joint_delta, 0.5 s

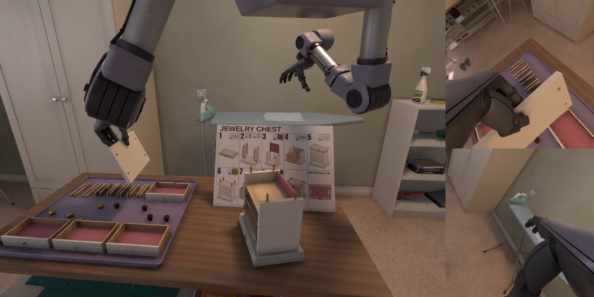R joints -3 8 129 6 -83 0, 448 -300 1190, 10 -6 -99, 99 8 10, 96, tips 15 -37 107, 29 132 104, 5 133 105, -19 133 102, -45 125 81. L joints -10 29 108 17 -85 70, 377 418 1054, -11 -38 -92, -49 -79 38, 6, tips 15 -34 124, 21 -56 126, 5 -55 125, -11 -51 122, -29 -50 110. Torso joints 734. Base. Camera -503 349 1329, 89 -29 -35, -32 -95 -2

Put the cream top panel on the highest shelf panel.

R500500500499501499500t500499499i500500500m500500500r500500500l499501500 L352576672694489645494t504468485i498520491m500508496r500506497l500500500 B500500500
